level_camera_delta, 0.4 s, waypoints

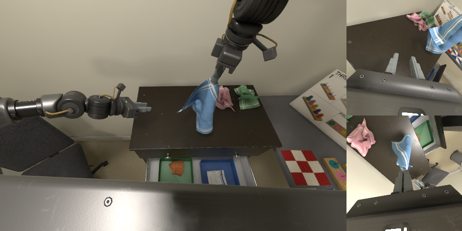R 138 301 342, -15 99 6, -33 0 -94, 2. L -130 519 385, 72 56 42, 61 -21 -77, 32. Base. Camera 1052, 0 84 54, 100 0 0

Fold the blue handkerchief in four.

R500497497499513499499 L533498492534508489497 B500500500
